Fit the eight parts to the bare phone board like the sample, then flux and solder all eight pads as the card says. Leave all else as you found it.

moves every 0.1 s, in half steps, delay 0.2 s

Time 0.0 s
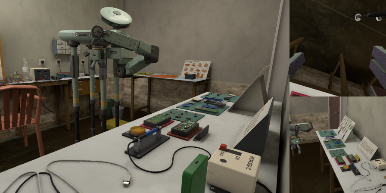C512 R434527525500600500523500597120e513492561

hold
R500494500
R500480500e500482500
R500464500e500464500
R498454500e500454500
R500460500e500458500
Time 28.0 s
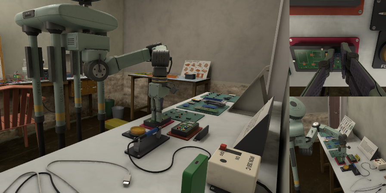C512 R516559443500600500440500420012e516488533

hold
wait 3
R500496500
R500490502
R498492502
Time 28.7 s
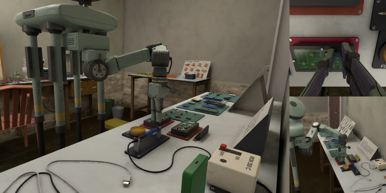C512 R516559443500600500440500420014e516488533

R496496503
R496500503
hold
hold
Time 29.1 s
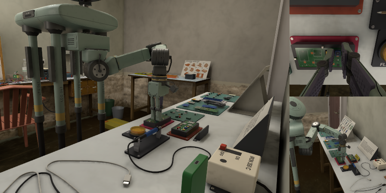C512 R516558443500600500440500420015e516488534

R500500500500500500485
hold
hold
hold
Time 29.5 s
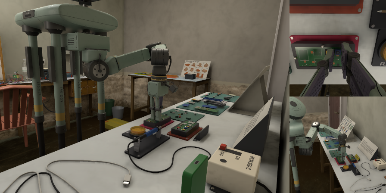C512 R516558444500600500440500420011e516488534

R500502500
R500504500
R500508500
R502514500
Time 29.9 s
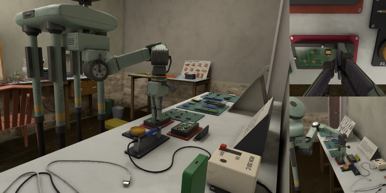C512 R516558444500600500440500420000e516488534

R502520500
R502528498
R504538497
R504540497
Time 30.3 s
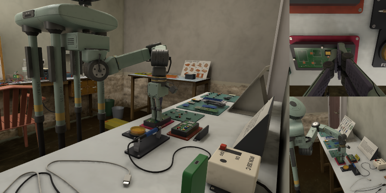C512 R516559444501600500440500420000e516488534

R504542497
R504534497
R502526498
R504504497
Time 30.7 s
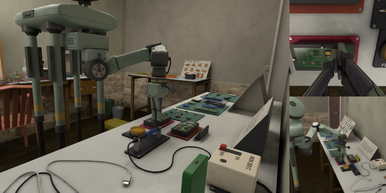C512 R516559444501600500440500420000e516488533

hold
hold
hold
hold
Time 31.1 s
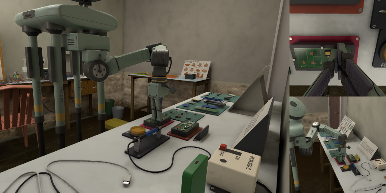C512 R516559443500600500440500420000e516488533

R502504500
R500502500
R500500500500500500510
hold
R500498500
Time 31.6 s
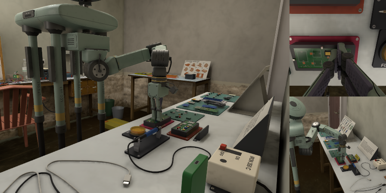C512 R516559443500600500440500420000e516488533

R503490504500498500500
R508478511500496500500
R523476531500486500500
R540482550500476500500
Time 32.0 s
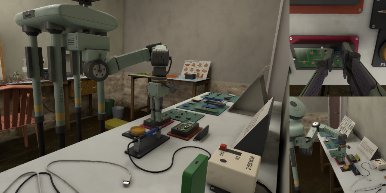C512 R516557444500600500440500420016e515487535

R556488568500468500500
R563494579500462500500
R568500584500458500500
R568502582500460500500
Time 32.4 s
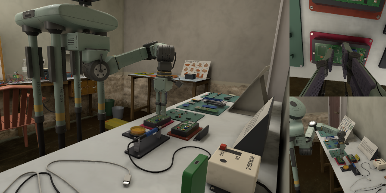C512 R525553455500600500456500410016e508486546

R566502581502462500500
R563502579502462500500
R554510570502466500500
R546520557500472498500
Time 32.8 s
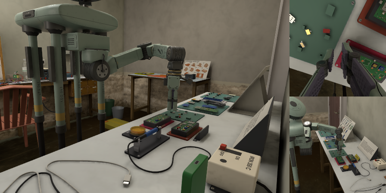C512 R537554471500600500480500402016e502487554

R528528534500484498500
R515530518500492500500
R507522507502496500500
R502510502
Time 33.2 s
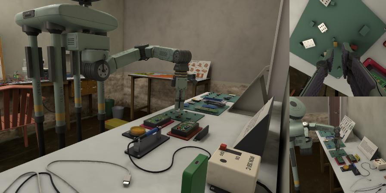C512 R546557483500600499500499400016e497488559

hold
hold
hold
R500508500500502500500
